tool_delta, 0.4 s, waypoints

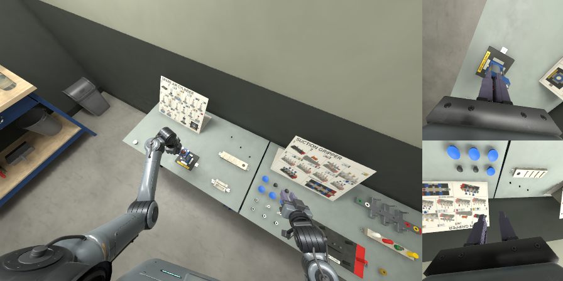R 343 678 57, 18 71 68, -97 1 26, 30. L -213 819 322, 1 100 0, 22 0 98, 9. Base. Head 15 64. Camera 992, 0 90 44, 100 0 0

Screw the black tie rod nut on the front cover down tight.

R500500500 L497507500500501608497 E500500
